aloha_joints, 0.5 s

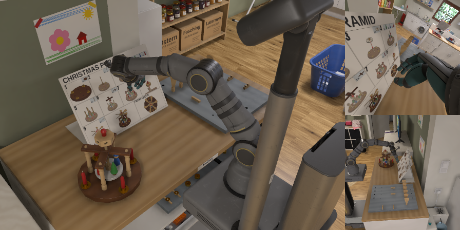R joints -12 37 6 70 -47 73 127, 609 31 193, 34 0 -94, 1 -100 0, 18, tips 13 24 104, 20 55 106, 5 55 105. Torso joints 584. Base. Camera -307 711 971, 56 -54 -63, -69 -72 1
[-0.206, 0.644, 0.105, 1.226, -0.817, 1.269, 2.216, 0.23, 0.013, 0.024, 0.104, 0.020, 0.055, 0.106, 0.005, 0.055, 0.105, 0.584, 0.000, 0.000, 0.000]

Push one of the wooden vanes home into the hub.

[-0.203, 0.642, 0.105, 1.228, -0.816, 1.266, 2.214, 0.23, 0.013, 0.024, 0.104, 0.020, 0.055, 0.106, 0.005, 0.055, 0.105, 0.584, 0.000, -0.101, 0.000]
